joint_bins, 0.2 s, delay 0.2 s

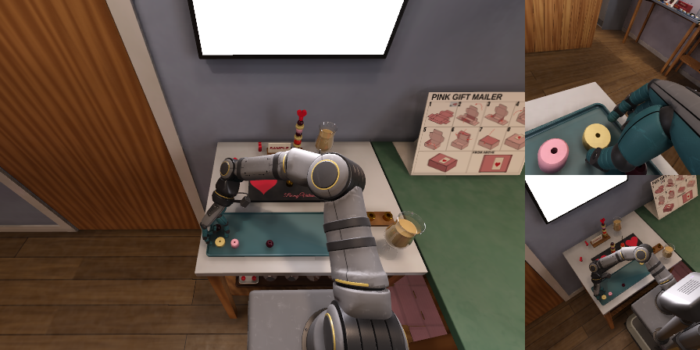R joints 3 64 48 84 -3 64 -75, 337 288 26, -37 -19 -91, -45 89 0, 25, tips 12 14 105, 13 65 105, 6 37 62. Torso joints 547. Base. Head -1 50. Camera 17 158 695, 65 -1 -76, -1 -100 0

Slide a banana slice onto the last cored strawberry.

128 128 128 128 128 128 128 67 128 125 128 128 130 128 128 128 130 128 128 128 128 128 128
